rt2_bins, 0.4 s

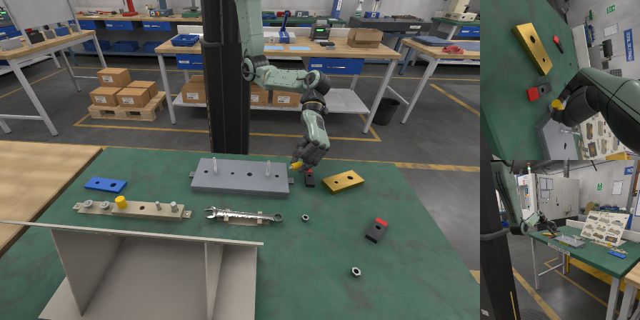R 632 -55 906, -3 -53 -85, 100 -5 0, 8, tips 20 37 149, 21 76 150, 8 53 79, -13 50 70. Base. Camera 1065 -453 1367, -71 32 -62, 41 91 0

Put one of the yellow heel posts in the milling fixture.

0 127 117 138 182 125 124 255 128 131 127 128 126 127 128 128 126 128 129 126 128 128 128
